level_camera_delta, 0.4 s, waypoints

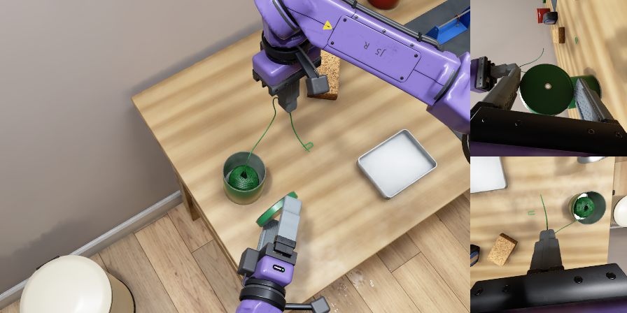R 87 688 398, 10 98 -14, -81 0 -59, 0. L 77 764 223, 25 18 95, -28 96 -10, 83. Camera 892, 0 92 40, 100 0 0

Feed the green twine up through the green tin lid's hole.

R500500500500500500501 L500500500500500500490
